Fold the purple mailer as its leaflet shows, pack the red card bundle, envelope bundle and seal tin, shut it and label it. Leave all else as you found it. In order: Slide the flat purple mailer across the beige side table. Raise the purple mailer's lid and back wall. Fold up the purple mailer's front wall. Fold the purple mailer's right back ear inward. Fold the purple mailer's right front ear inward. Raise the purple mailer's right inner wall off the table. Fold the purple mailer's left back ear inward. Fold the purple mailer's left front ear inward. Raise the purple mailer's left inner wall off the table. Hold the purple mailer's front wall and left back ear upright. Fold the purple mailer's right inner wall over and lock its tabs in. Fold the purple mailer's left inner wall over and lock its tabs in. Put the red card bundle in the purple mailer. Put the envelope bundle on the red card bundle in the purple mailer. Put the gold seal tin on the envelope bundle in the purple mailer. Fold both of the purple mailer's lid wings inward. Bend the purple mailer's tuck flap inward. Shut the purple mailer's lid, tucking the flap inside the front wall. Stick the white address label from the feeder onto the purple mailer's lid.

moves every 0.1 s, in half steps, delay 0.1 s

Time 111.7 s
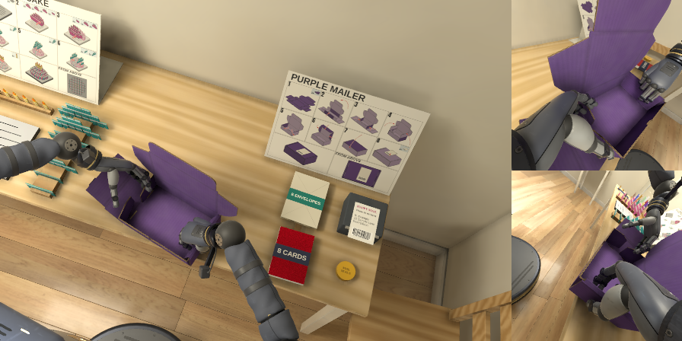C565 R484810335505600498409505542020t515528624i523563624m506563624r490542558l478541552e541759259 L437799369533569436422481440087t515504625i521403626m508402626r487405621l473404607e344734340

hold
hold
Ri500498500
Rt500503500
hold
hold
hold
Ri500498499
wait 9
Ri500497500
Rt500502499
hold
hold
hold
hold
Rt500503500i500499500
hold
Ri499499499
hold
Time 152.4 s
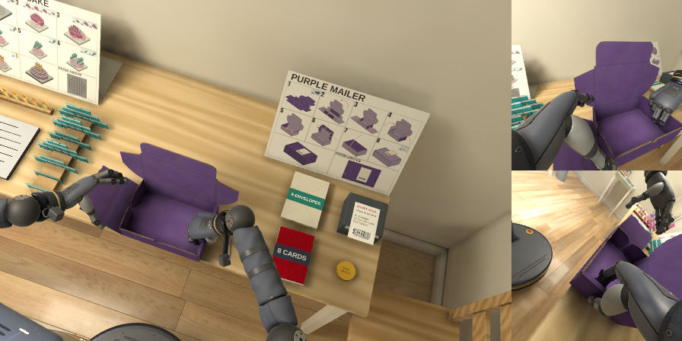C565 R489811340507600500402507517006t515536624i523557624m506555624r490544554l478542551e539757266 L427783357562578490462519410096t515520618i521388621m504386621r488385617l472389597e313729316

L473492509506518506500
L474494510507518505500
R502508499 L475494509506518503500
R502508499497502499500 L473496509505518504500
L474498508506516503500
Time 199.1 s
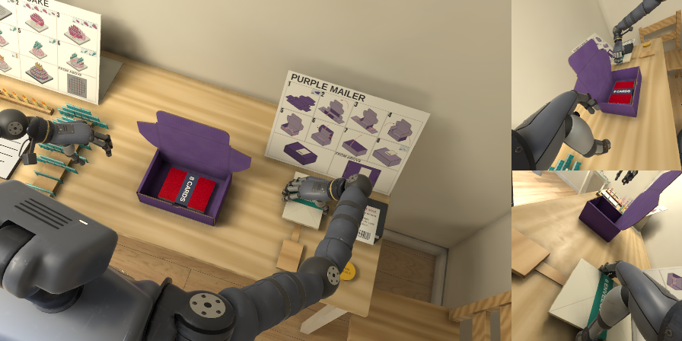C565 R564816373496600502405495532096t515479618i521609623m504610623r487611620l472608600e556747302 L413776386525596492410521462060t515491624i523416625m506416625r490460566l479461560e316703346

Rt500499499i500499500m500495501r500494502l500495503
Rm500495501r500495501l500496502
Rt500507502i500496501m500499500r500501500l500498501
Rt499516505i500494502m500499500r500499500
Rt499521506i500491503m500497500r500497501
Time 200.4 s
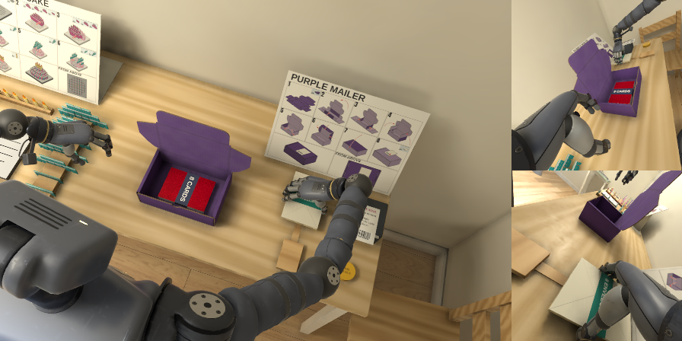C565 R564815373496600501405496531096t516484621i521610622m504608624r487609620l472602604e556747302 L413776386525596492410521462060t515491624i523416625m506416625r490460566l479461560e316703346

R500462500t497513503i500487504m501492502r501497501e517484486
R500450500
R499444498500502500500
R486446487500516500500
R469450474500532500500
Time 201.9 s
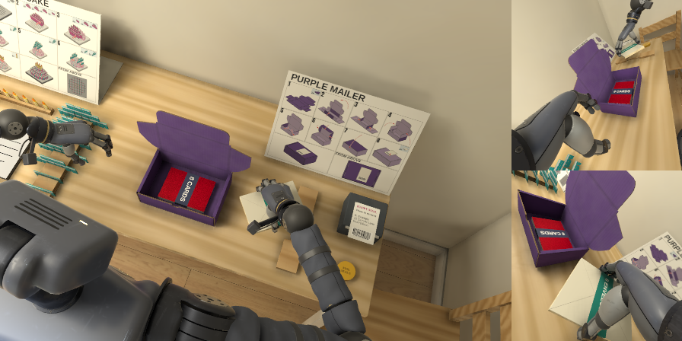C565 R530792359499600503472497596096t515484621i521610622m504609625r488609620l472602604e569739261 L413776386525596492410520462060t515491624i523416625m506416625r490460566l479461560e316703346

R369502533500564500500e393642588
R367500536502556499500e376622602
R369504540502542499500e373594604
R373508548502524499500e380564600
R380510556502512499500e389540592
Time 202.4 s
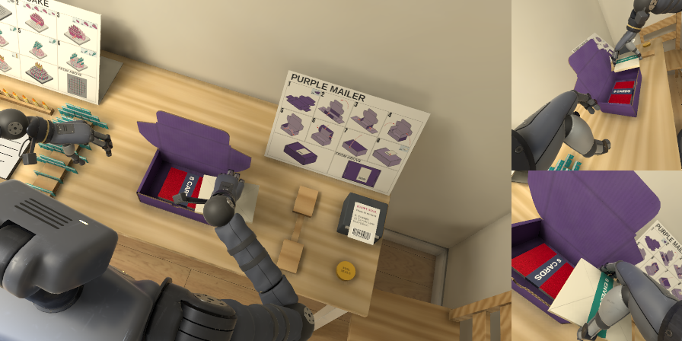C565 R497793368500600505522496598096t515484621i521610622m504609625r487609620l472602604e542770282 L413776386525596492410520462060t515491624i523416625m506416625r490460566l479461560e316703346

R390512562502508499500e399520585
R409512558
R442508540502502499500
R471504518
R491500505
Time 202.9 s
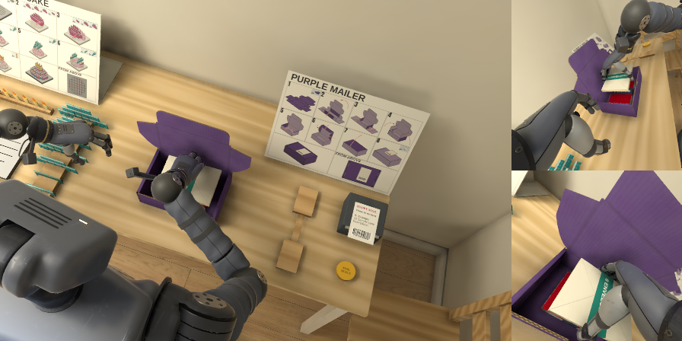C565 R470795382502600506529494596096t515484621i521610622m504609625r487609620l472602604e517776302 L413776386526596492410521462060t515491624i523416625m506416625r490460566l479461560e316703346

Rt498510502i500485504r501495502
hold
R500500500
Rr500494502
hold
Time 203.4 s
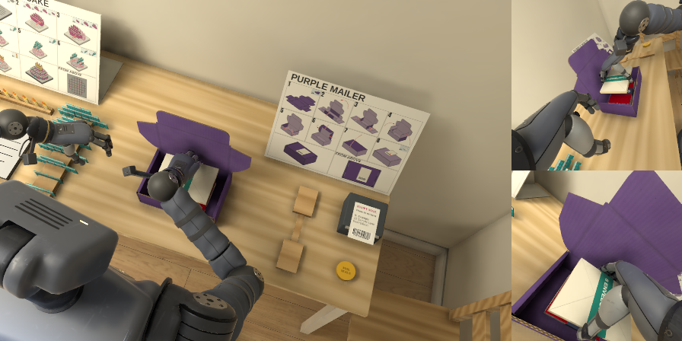C565 R470795383502600506529494596096t515484621i522609622m504608625r488609621l472602604e517776303 L413776386526596492410521462060t515491624i523416625m506416625r490460566l479461560e316703346

R502504499
R501518502503500498500
R502532503505500497500
R501538502508500498500
R500540500512500498500
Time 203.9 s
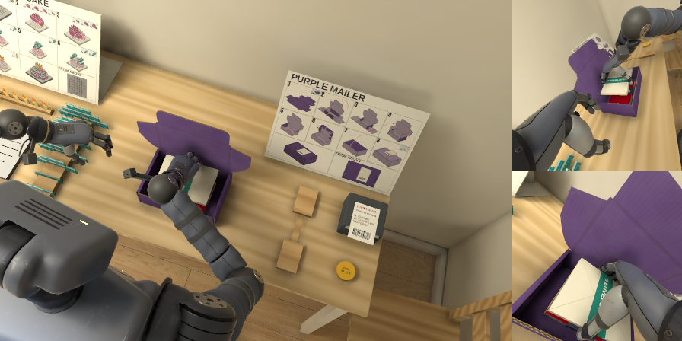C565 R470799383503600508529492595096t515483621i522609622m504608625r488609621l472602604e517777301 L413776386525596492410521462060t515491624i523416625m506416625r490460566l479461560e316703346

R500542496514500497500r500493502
R499538494513500495500
R499532494508500498500
R500526496
R502518499
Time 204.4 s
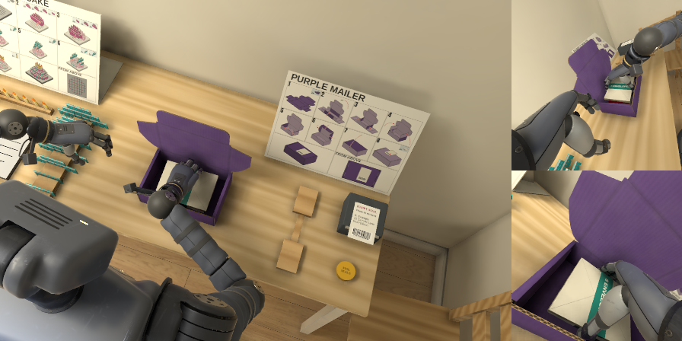C565 R470809383505598518528481594096t515483621i522609622m504608625r488608621l472602604e518779294 L413776386525596492410521462060t515491624i523416625m506416625r490460566l479461560e316703346

R501508502e504498503
R500504500e505498504
R500500500
hold
hold
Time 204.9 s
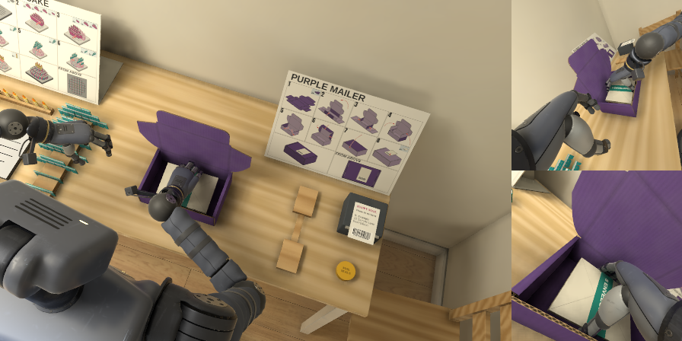C565 R470812383505598518529481594096t515483621i522609622m504608625r487608621l472602604e518779294 L413776386525596492410520462060t515491624i523416625m506416625r490460566l479461560e316704346

Rt499506502i499491503m500495501r500496501
Rt500501500i500499500m500499500r500499500
Rt500499499i500501499m500501499r500501499l500501499
Rt500499498i500503498m500503498r500503498l500503498
Rt499498498i500503498m500504498r500504498l500504497
hold
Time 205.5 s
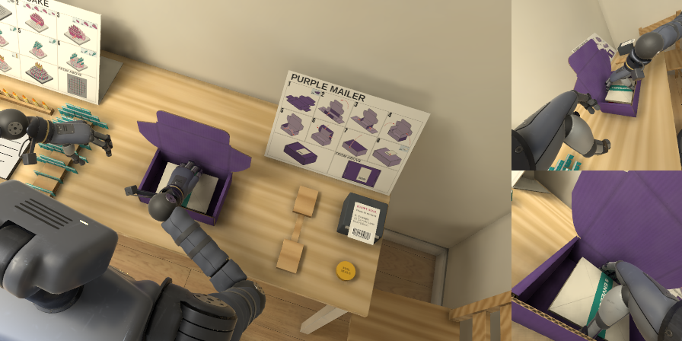C565 R470812383505598518529481594096t516481619i521611621m504610623r487610619l472603602e518779294 L413776386526596492410521462060t515491624i523416625m506416625r490460566l479461560e316704346

Rt500498499l500502499
R500498500t500498499
R500492500t500497499
R502482499t501497499
R502474499t499501501i500501500m500500499l500503498
R500468500t499506502i500498501m500498500
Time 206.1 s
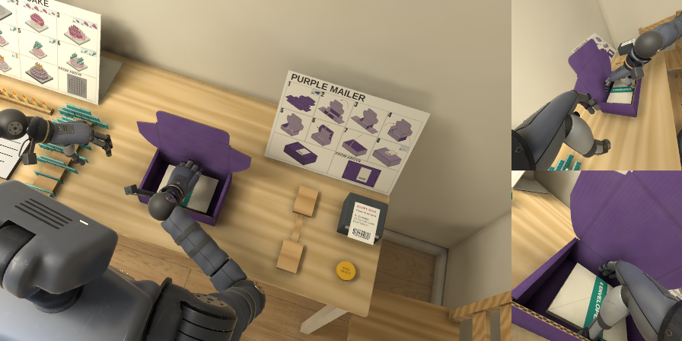C565 R470810383505598518529481594096t516479618i521613620m504612623r487613619l472606601e518779294 L413776386526596492410521462060t515491624i523416625m506416625r490460566l479461560e316704346

R500462500t499512504i499494502m500495501r500498501l500501499
R501450502494500501500t500515504i499491503m500494502
R503442501488500502500t500496499i500502500m500500501r500498501l500498501
R509440495482498505500t500496500i500502500m500500501r500497502l500498502e504484535
R530450481481496506500t500496500i500500501m500497501r500495502l500496503e523484517
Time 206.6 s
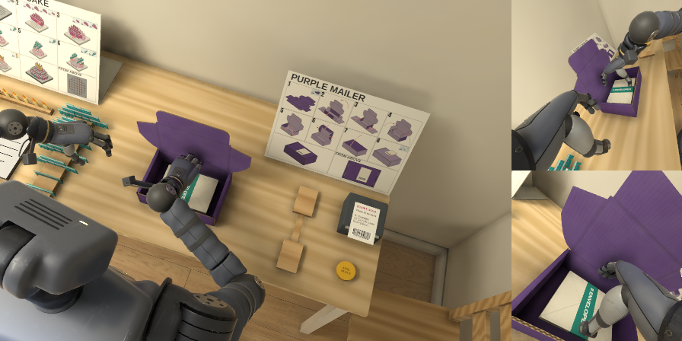C565 R470798383504599514529485595096t515490622i521608622m504607624r487611620l472607600e518778299 L413776386525596492410521462060t515491624i523416625m506416625r490460566l479461560e316704346

R571464455484492504500t500501502i500496503r500494502e561486477
R607478433488490502500t500508503i500490504m500496501r500495501l500496502e593484436
R634486420492490502500t500504502i500495502m500495501r500495500l500498501e614472406
R640488423494494501500t500508501i500492501m500494500r500496500l500495503e615458391
R634490436r500496500e603446394
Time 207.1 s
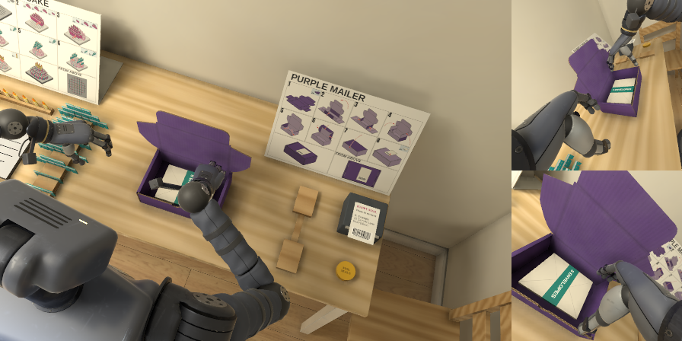C565 R491790369500600501523499597096t515491624i521602625m504603625r488603622l472602603e536773289 L413776386526596492410521462060t515491624i523416625m506416625r490460566l479461560e316703346

R626494450500504500500t500506500i500495500m500495500r500495500l501496502e586440401
R623496458500512500500t500504501m500498500r500495500l501497501e572436409
R624496460500516500500t500503500i500498500m500498500r500499500l501500500
R626496459500518500500t500504500r500496500l500497501
R626500454499520498500t500510501i500496501m500498500
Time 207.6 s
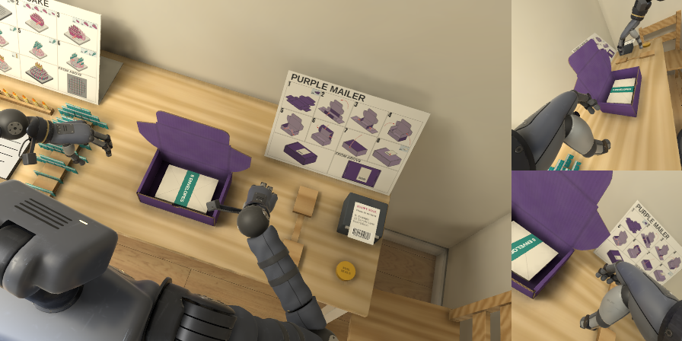C565 R525788356500600500528500596082t515499625i521596625m504596625r488596622l473597606e558756263 L413776386526596492410521462060t515491624i523416625m506416625r490460566l479461560e316704346

R621502446499520498500t500501500i500499500m500499500r500497500l500499501
R608504444500518500500t500506500i500496500m500497500l500500501
R584504450500516500500t500498499i500501499m500499500e531388448
R566506458500514500500t500497500i501500500m500498500
R557506463499512498500e503448469
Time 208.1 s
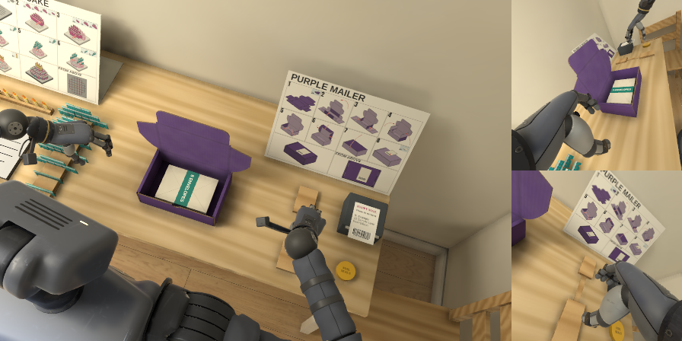C565 R555788342500600501543500590072t515506625i521592625m504594625r488593622l473594607e569729243 L413776386526596492410521462060t515491624i523416625m506416625r490460566l479461560e316704346

R568510457497512499500e474514446
R589516443500518500500
R611532433500522500500
R622552436501522497500
R604556453503518496500e482514480
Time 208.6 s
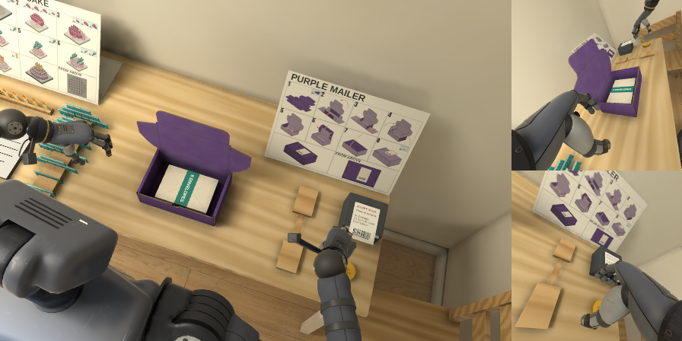C565 R576792329499600500556500583076t515501625i522592626m504593625r488593622l473592608e562729229 L413776386526596492410521462060t515491624i523416625m506416625r490460566l479461560e316703346

R565542473501512497500e494506494
R529522490
R508506498
hold
hold
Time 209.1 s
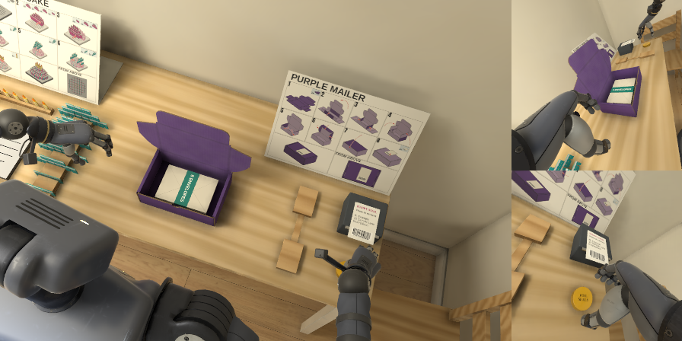C565 R592801322501600501563499577076t515501625i522592626m504593625r488593622l473592608e560731227 L413776386525596492410520462060t515491624i523416625m506416625r490460566l479461560e316704346

hold
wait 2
R500500500
R498500501
hold
hold
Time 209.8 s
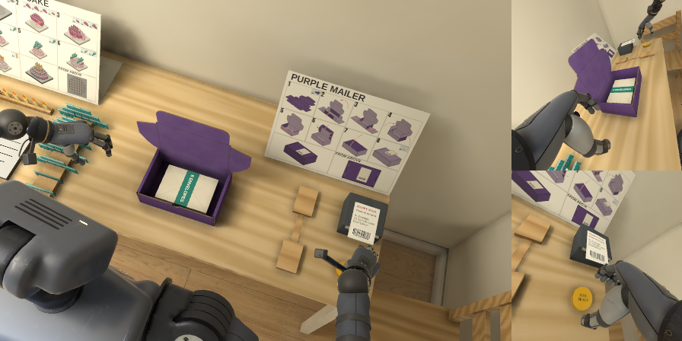C565 R591801322501600501563499577076t515501625i521592626m504593625r488593622l473592608e560731227 L413776386525596492410521462060t515491624i523416625m506416625r490460566l479461560e316704346

hold
R502534503
R504568507
R504572507
R502556503
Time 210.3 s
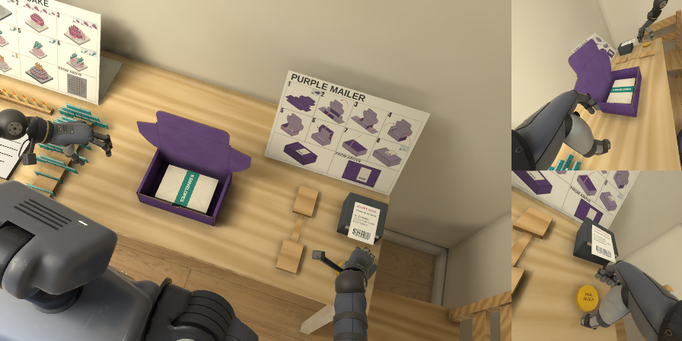C565 R592812324501600501563499577076t515501625i522592626m504593625r488593622l473592608e560736230 L413776386525596492410520462060t515491624i523416625m506416625r490460566l479461560e316704346

R500534500
R499516498
hold
hold
R502500499
hold
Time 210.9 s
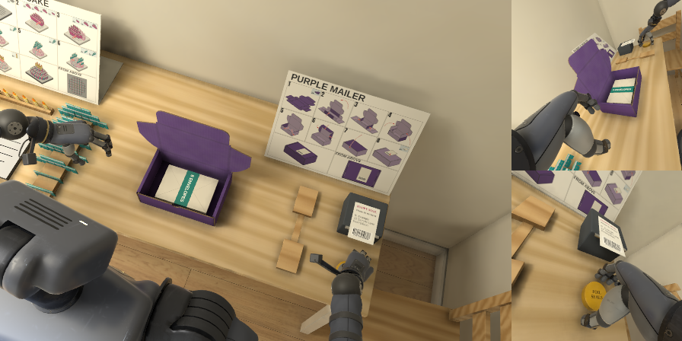C565 R592817324501600501563499577076t515501625i522592626m504593625r488593622l473592608e559739231 L413776386526596492410521462060t515491624i523416625m506416625r490460566l479461560e316704346

hold
hold
Rt500503500i499496500m500495500r500495500l500495501
hold
Rt500503500i500496500m500495500r500495500l499495500
Rt500503500i500496500m500495500r500495500l499500499
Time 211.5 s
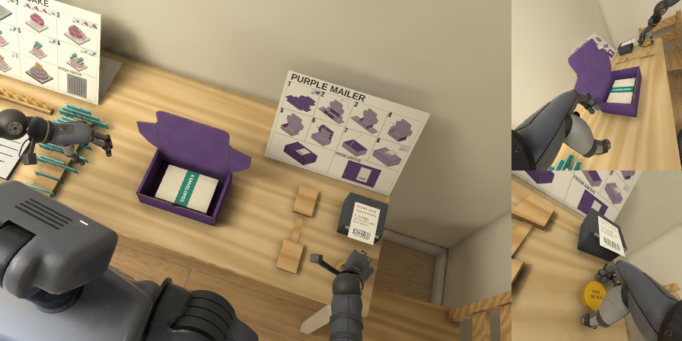C565 R592817323501600501563499577070t515504625i521589626m504588625r488588622l474585610e559739231 L413776386525596492410520462060t515491624i523416625m506416625r490460566l479461560e316704346

Rt500503500i500496500m500495500r500495500l499500499
Rt500503500i500496500m500495500r500495500l500497500
Rt500503500i500495500m500495500r500495500l500495500
Rt500503500i500495500m500495500r500495500
Rt500504500i500495500m500495500r500495500l500496500
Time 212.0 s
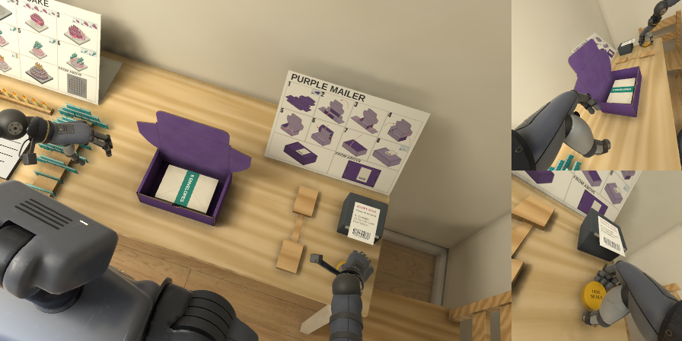C565 R592817323501600501563499577060t515507625i521583626m504581625r488581622l473582609e559739231 L413776386525596492410521462060t515491624i523416625m506416625r490460566l479461560e316704346

Ri500495500m500495500r500495500l500496500
Rt500504500i500495500m500495500r500495500l500496500
Rt500499500i500495500m499500500r500495500l500496500
Ri500498500m500501500r500495500l500496500
Rt500506500m500499500
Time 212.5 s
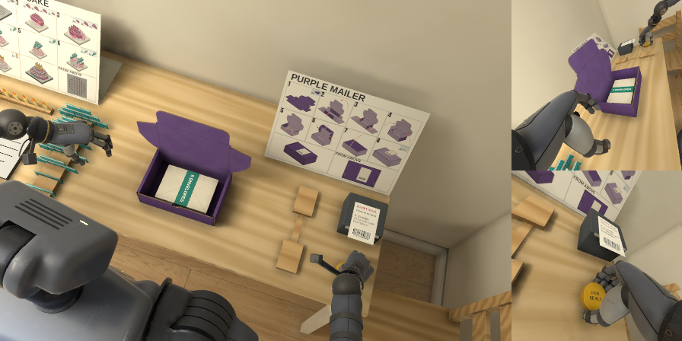C565 R592817323501600501563499577052t515509625i521576626m504576626r488573622l472576609e559739231 L413776386525596492410521462060t515491624i523416625m506416625r490460566l479461560e316704346

Rt501512499i500497499m500497499
Rt501514499i500495499m500496499
Ri500493499
Rt500512499i500491499m500494499r500499500l500498500
hold
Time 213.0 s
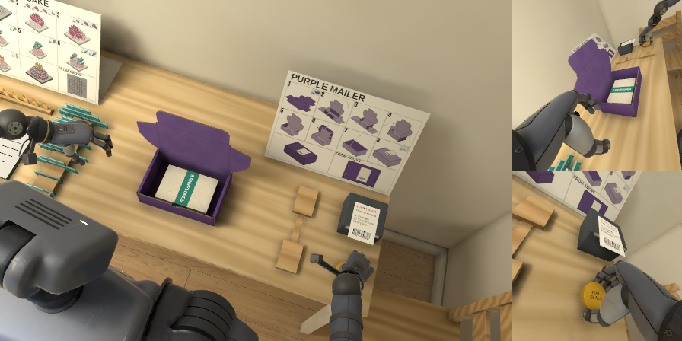C565 R592817323501600501563499577049t515512625i521576625m504576625r488570622l472572609e559739231 L413776386525596492410521462060t515491624i523416625m506416625r490460566l479461560e316704346

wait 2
R500492500
R500482500
R500468500
R498454501
R497444502
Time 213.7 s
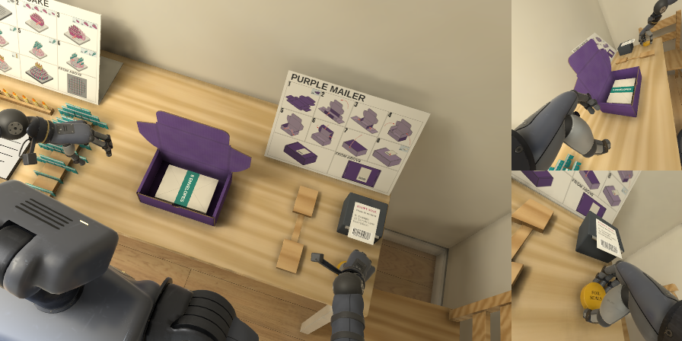C565 R592813323501600501563498577049t515511625i521575626m504576625r488569622l472571609e560737230 L413776386525596492410520462060t515491624i523416625m506416625r490460566l479461560e316704346

R487438505500498500500
R447438521500490500500e506476494
R404438538500480500500e510480506
R382450551500476500500e519484526
R379466559500476500500
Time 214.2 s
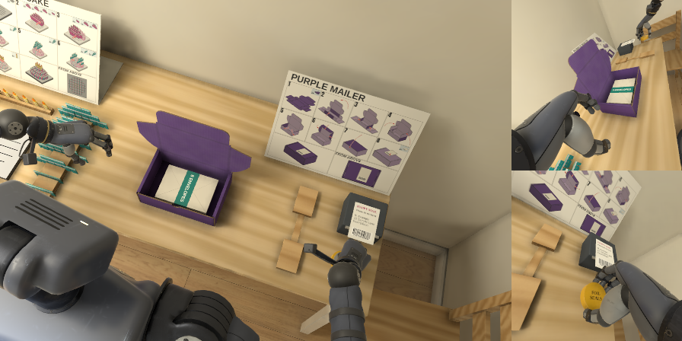C565 R582797328501600501558498582049t515511625i521575626m504576625r488569622l472571609e562730229 L413776386525596492410520462060t515491624i523416625m506416625r490460566l479461560e316703346

R394478560501478502500
R411486557501480502500e514528557
R414492560500482500500e490578556
R400492568501480502500e475606569
R389492572501478502500
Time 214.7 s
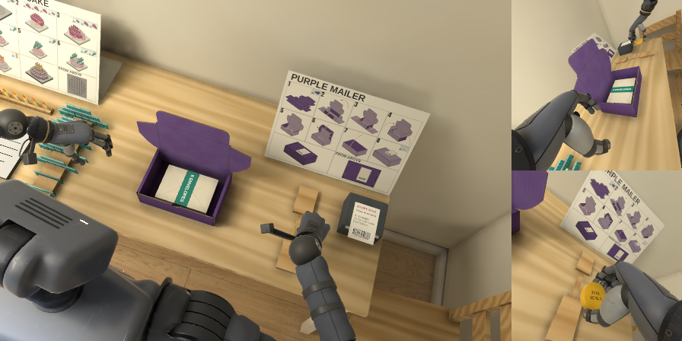C565 R552792345501600501539498592049t515511625i521575626m504576625r488569622l472571609e564742246 L413776386525596492410520462060t515491624i523416625m506416625r490460566l479461560e316703346

R383494569500478500500
R379496562500478500500
R374498553501478502500
R371500548501478502500
R372502545500480500500
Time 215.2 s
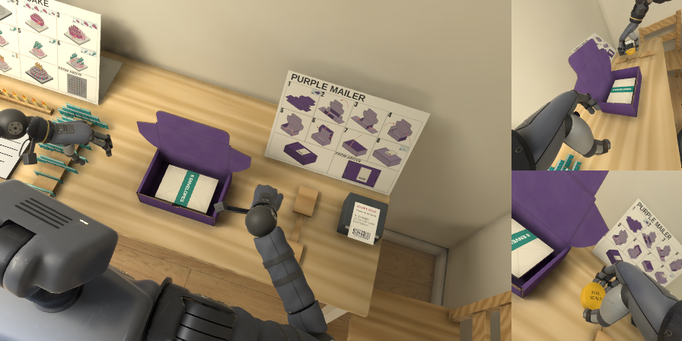C565 R523791360500600501522499598049t515511625i521575626m504576625r488569622l472571609e555760265 L413776386525596492410520462060t515491624i523416625m506416625r490460566l479461560e316703346

R378504544500484500500
R388504542501486502500
R397508542501488502500
R404512545500492500500
R413514542500494500500
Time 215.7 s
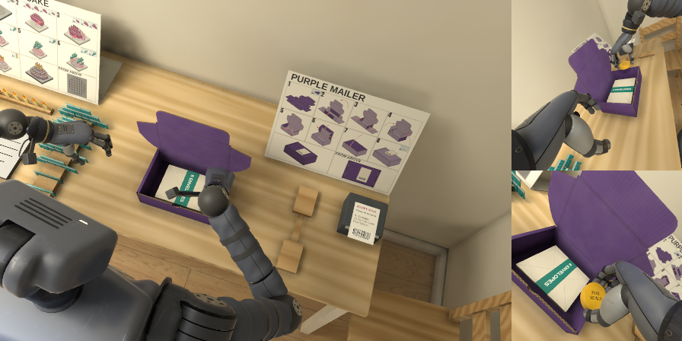C565 R491792371500600501507499600049t515511625i521575626m504576625r488569622l472571609e537772287 L413776386525596492410520462060t515491624i523416625m506416625r490460566l479461560e316703346

R432514534
R456512520503496501500
R480504509e492498511
R497500502
hold
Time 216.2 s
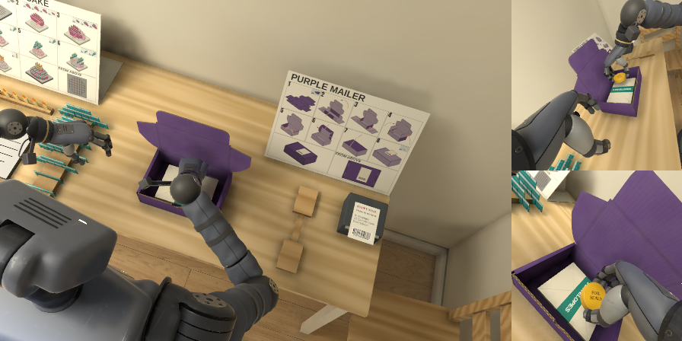C565 R476795379500600502503498600049t515511625i521575626m504576625r488569622l472571609e526775297 L413776386526596492410521462060t515491624i523416625m506416625r490460566l479461560e316703346

hold
hold
R498532501
R498562501
R500564500
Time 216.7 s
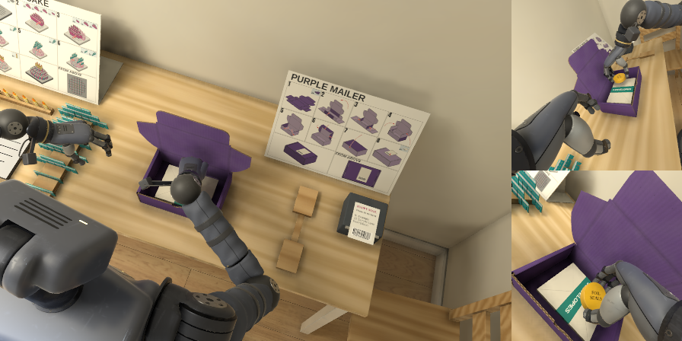C565 R476797379500600502503498600049t515511625i521575626m504576625r488569622l472571609e526775296 L413776386526596492410521462060t515491624i523416625m506416625r490460566l479461560e316703346

R500546500
R500528500
R500518500
R500508500
hold
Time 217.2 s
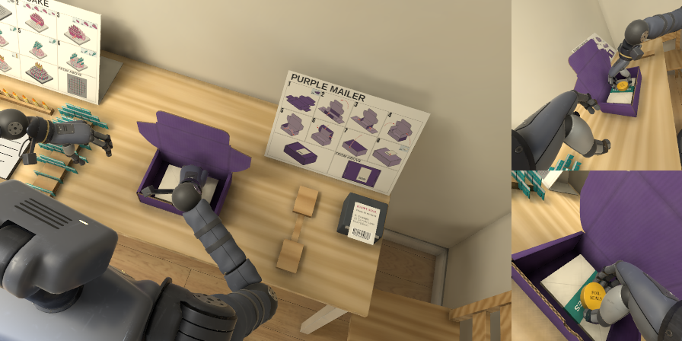C565 R476809379500600502503498600049t515511625i521575626m504576625r488569622l472571609e525777292 L413776386525596492410521462060t515491624i523416625m506416625r490460566l479461560e316703346

hold
Rt500506500i499496500m501497500
Rt500501500i500499500m500499500
Rt500499500i500501500m500501500r500502500l500502500
Rt500498500i500503500m500503500r500503500l500503500
Rt500497500i500504500m500504500r500505500l500505500
Rt500493500i500510500m500509500r500512500l500512500
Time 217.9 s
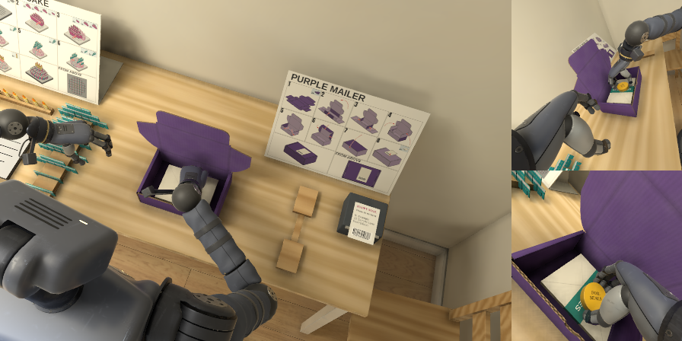C565 R476809379500600502503498600054t515509625i521578626m504578626r488572622l472573609e525777292 L413776386525596492410521462060t515491624i523416625m506416625r490460566l479461560e316703346

Rt500495500i500510500m500509500r500514500l500516499
Rt500498500r500513500
Rt500501500
hold
hold
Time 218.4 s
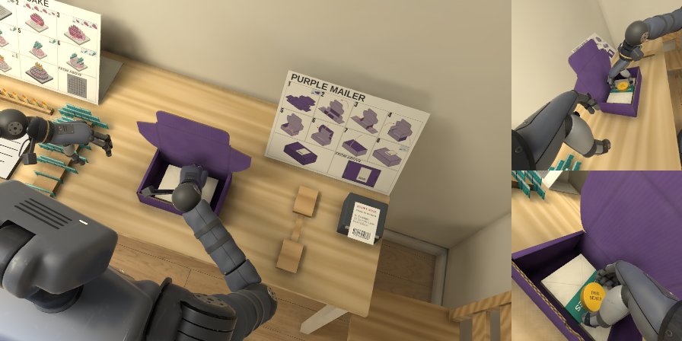C565 R476809379500600502503498600068t515505625i521588626m504588626r488589622l472590608e525777292 L413776386525596492410521462060t515491624i523416625m506416625r490460566l479461560e316703346

hold
R502488499
R502466499
R503444498
R505426497500498500500
R531416485503482501500e551472508
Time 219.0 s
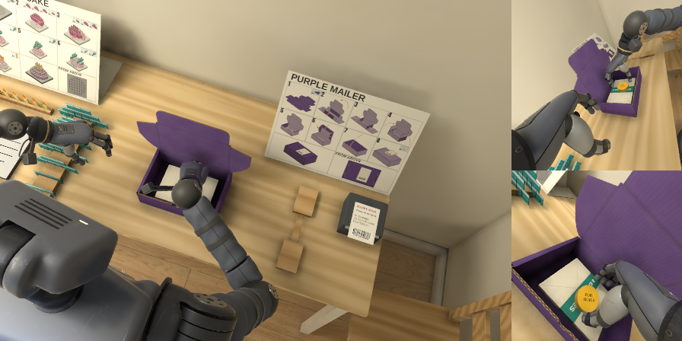C565 R476801379500600502503498600068t515505625i521588626m504588626r488589622l472590608e525776293 L413776386526596492410521462060t515491624i523416625m506416625r490460566l479461560e316703346

R573412466508454502500
R601416452514436504500
R607426446516432505500
R580444459514446504500
R538472481
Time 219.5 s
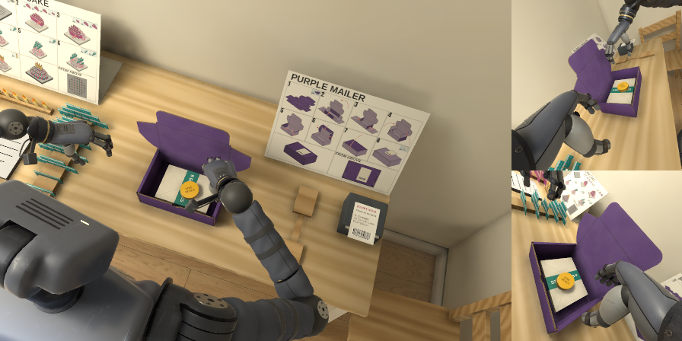C565 R498778369494599512456486589068t515505625i521588626m504588626r488589622l472590608e556757280 L414776386525596492410520462060t515491624i523416625m506416625r490460566l479461560e316703346

hold
hold
hold
R503500498
hold
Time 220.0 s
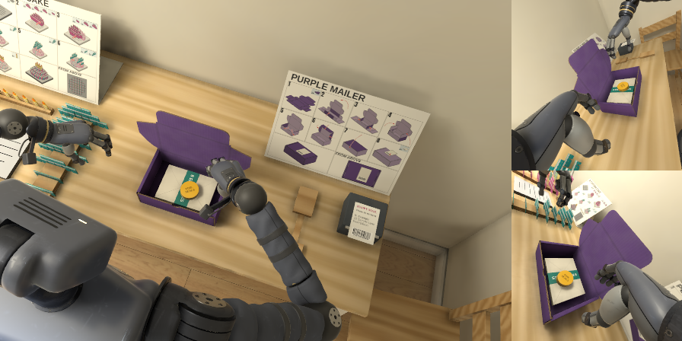C565 R498778369493599513454486588068t515505625i521588626m504588626r488589622l472590608e558756279 L413776386526596492410521462060t515491624i523416625m506416625r490460566l479461560e316703346

R503500498
R503500498
hold
R502500499500498500500
hold
